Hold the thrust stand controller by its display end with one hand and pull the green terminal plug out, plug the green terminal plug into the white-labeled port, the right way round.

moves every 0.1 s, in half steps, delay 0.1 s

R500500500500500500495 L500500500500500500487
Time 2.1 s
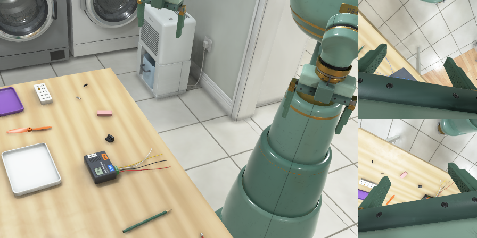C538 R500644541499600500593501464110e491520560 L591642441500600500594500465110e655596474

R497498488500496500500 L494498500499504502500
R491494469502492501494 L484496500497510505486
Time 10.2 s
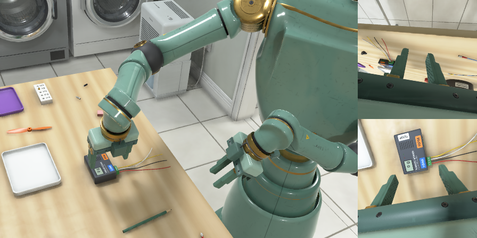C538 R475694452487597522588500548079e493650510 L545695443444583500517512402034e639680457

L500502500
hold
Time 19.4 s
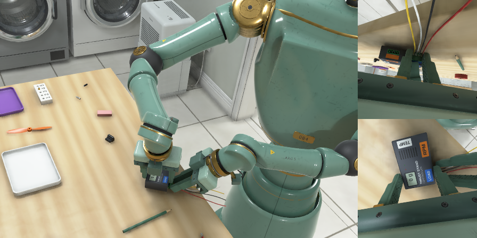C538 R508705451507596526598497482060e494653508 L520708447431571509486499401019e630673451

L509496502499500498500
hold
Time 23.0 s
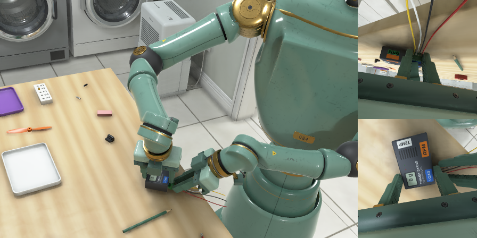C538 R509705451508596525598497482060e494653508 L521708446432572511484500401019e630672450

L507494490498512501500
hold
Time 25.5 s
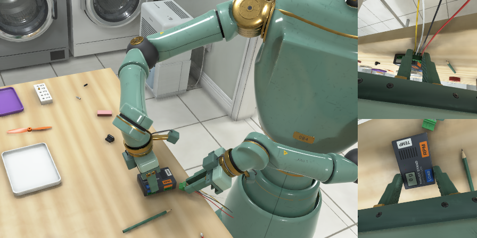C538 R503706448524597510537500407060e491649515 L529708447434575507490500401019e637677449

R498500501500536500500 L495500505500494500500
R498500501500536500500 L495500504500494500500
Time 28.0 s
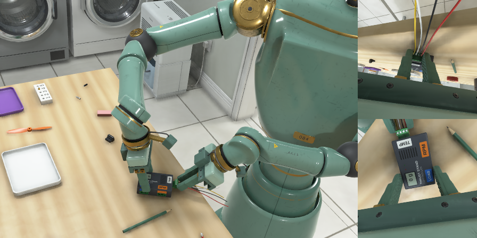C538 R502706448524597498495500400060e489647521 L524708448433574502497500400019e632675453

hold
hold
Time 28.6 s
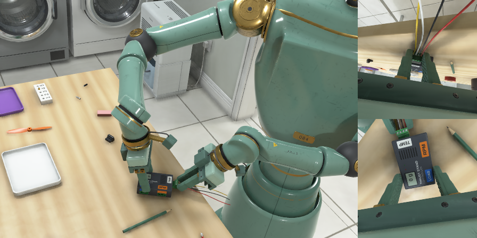C538 R502706448525597498495500400060e489647521 L524709448433574501500501400019e632676453

L504502499499500498510
L502502499499500498507
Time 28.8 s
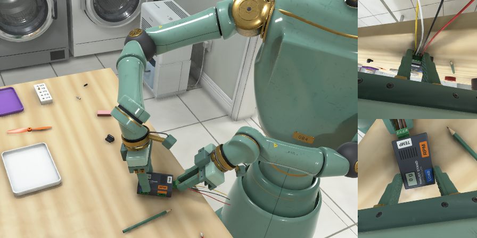C538 R502706448525597498494500400060e489647521 L524709448433574501500501400019e633676453

hold
hold
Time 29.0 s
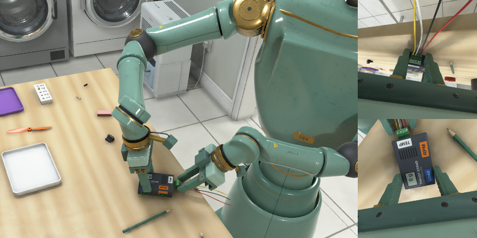C538 R503706448525597498494500400060e489647520 L524709448434575501500500400026e633676453

L502498499
L504500501499500496500
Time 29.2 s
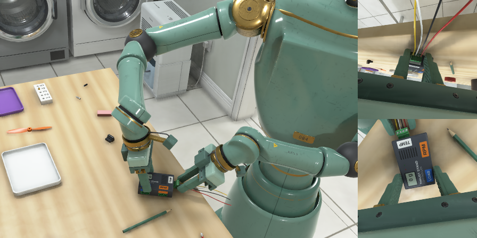C538 R503706448525597498494500400060e489647520 L524709448434575501500500400026e632676453

L508502500500500492500
L510502499501502487500
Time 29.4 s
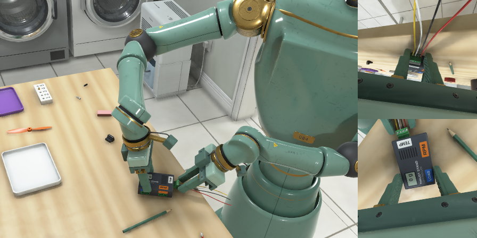C538 R503706448525597498494500400060e489647520 L525709448435576500500500400026e632676453

L512502499499502488500
L509502502499502490500
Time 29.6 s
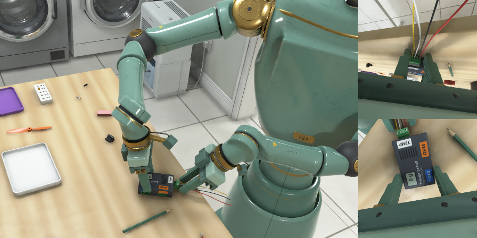C538 R503706448525597498495500400060e489647520 L526709448439579501499500400026e631675453

L506502500500502492500
hold
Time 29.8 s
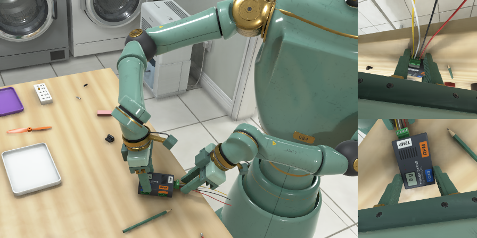C538 R503706448525597498495500400060e489647520 L527710448442581501498500400026e630674453

hold
hold
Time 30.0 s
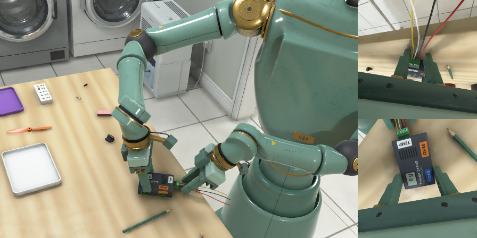C538 R503706448525597498495500400060e489647520 L527710448442582501498500400026e630674453

L501500502500500500488
hold
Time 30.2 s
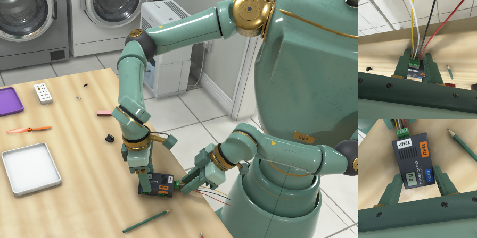C538 R503706448525597498495500400060e489647520 L527710448442582501498500400024e630674453

hold
hold
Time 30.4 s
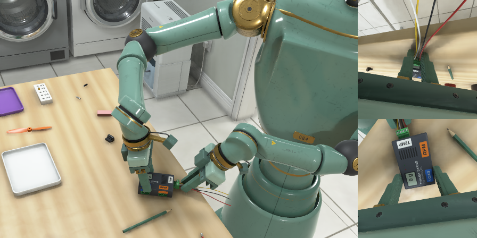C538 R503706448525597498494500400060e489647521 L527710448442582501498500400014e630674453

L498500501e498494492
L494500502499500498500e492486488
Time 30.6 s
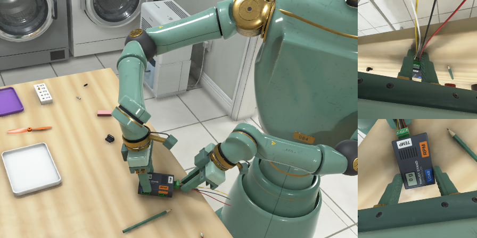C538 R503706448525597498494500400060e489647521 L527710448442582501498500400014e630674453

L490500503e487484489
L487500504e485484492
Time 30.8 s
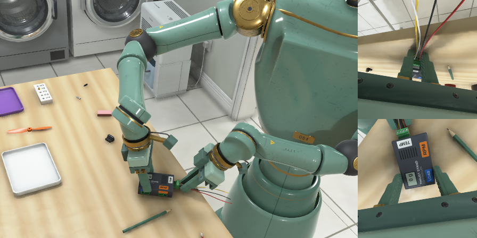C538 R503706448525597499495500400060e489647520 L526710448443582501498500400014e630673451

L484500502500498500500e486486496
L482500503
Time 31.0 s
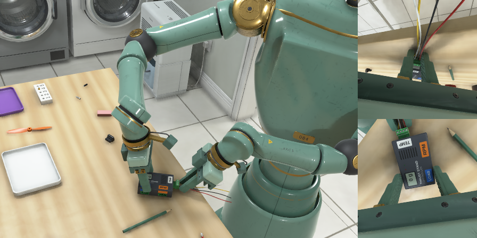C538 R502706448525597499495500400060e489647520 L526710448444583501498500400014e629671450

L482498503501502502500
L482500503501508502500
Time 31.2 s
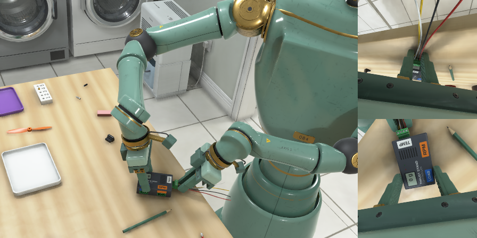C538 R502705448524597498495500400060e489647521 L525710448445583501498499400014e627670450

L480500503501508504500
L480500503e489488497
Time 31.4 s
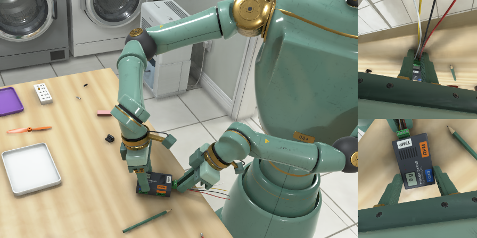C538 R501705448524597498495500400060e489647521 L524710448445584502495500400014e627669450

L483500505501498504500e492488494
Le494490493
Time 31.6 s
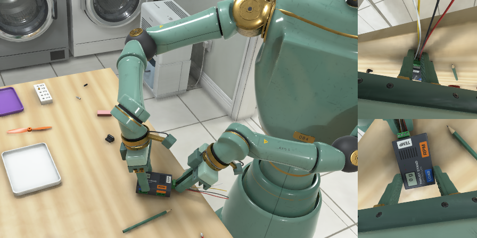C538 R501705448524597498495500400060e489647521 L523710448445583503495500400014e626668449

hold
hold
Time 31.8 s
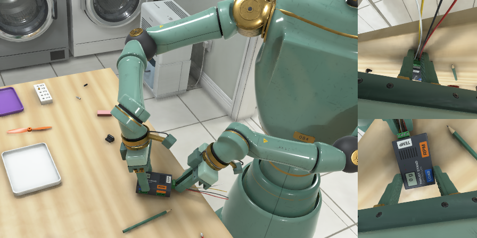C538 R501705448524597498495500400060e489647521 L523710448445583502496500400014e626667448

hold
L495498504
L501498502
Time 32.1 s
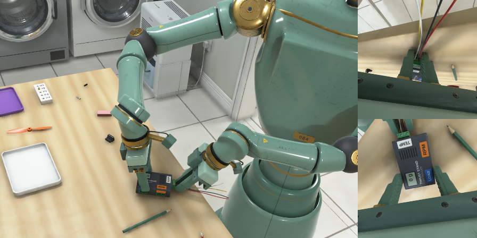C538 R501705448524597498495500400060e489647521 L523710448445583502496500400014e626667448

L507498502
L509496502501500502511
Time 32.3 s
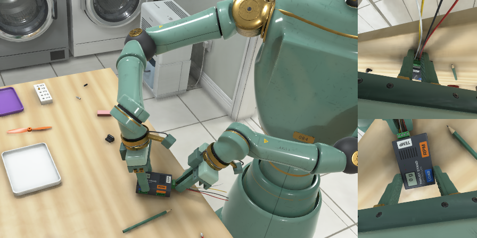C538 R501705448525597498495500400060e489647521 L524710448444583502496500400014e627668448

L504498501
R504502499
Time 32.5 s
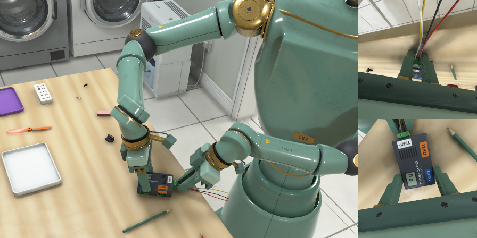C538 R502705448526597498495500400060e489647521 L525710448444583502496500400016e628669447

L501500502
L501498502
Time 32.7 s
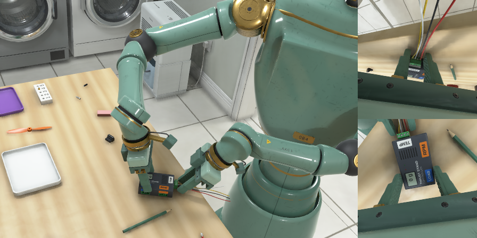C538 R503706448527596498495500400060e489647520 L525710448444583502496500400025e628669447

L496496499
L490494501
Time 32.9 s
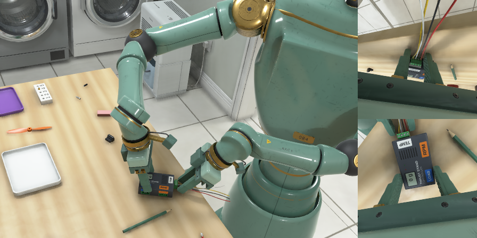C538 R503706448527596499495500400060e489647520 L525710449444583502496500400025e628669447

L492496500
hold
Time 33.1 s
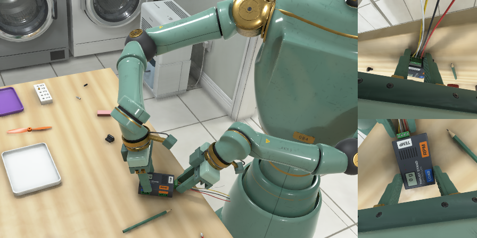C538 R503706448527596499495500400060e489647520 L524709449444583503496500400025e627668448

hold
L501498502500500500474
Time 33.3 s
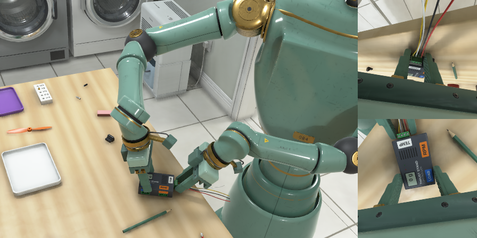C538 R503706448527596499495500400060e489647520 L523709448444583503496500400025e626668448

hold
hold
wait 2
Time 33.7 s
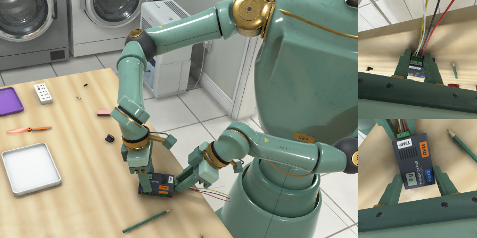C538 R503706448527596498495500400060e489647520 L523709449444583502496500400023e626668448

hold
hold
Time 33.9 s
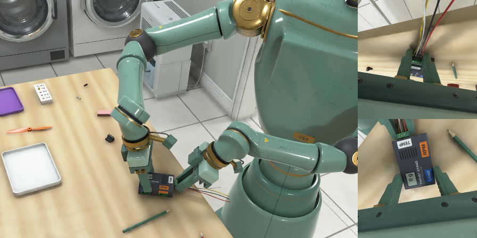C538 R503706448527596499495500400060e489647520 L523709448444583502496500400019e626668448

L504498501
L506498500
hold
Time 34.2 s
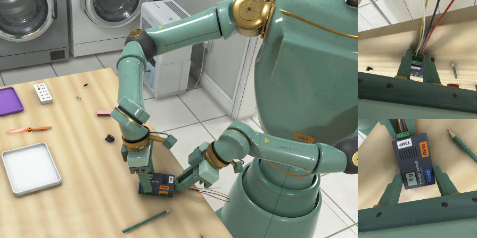C538 R503706448527596499495500400060e489647520 L523709448444583502496500400019e627668448

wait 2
L498498501
R498502501501502502517 L494498502498500501516
